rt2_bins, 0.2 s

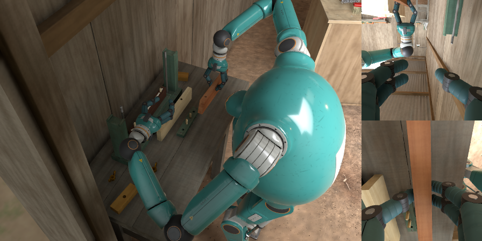R 331 -262 117, 0 15 -99, -100 3 0, 15, tips 0 -15 144, 12 17 146, -12 17 146. L 413 78 287, 0 -100 -1, 100 0 1, 38, tips 0 28 146, 12 -28 147, -12 -27 147. Base. Camera -11 824 1162, 28 -60 -75, -91 -42 0

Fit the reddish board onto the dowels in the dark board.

0 138 153 148 159 130 130 255 128 128 128 128 128 128 128 128 128 128 128 128 128 128 128 177 128 128 128 128 128 128 128 128 128 128 128 128
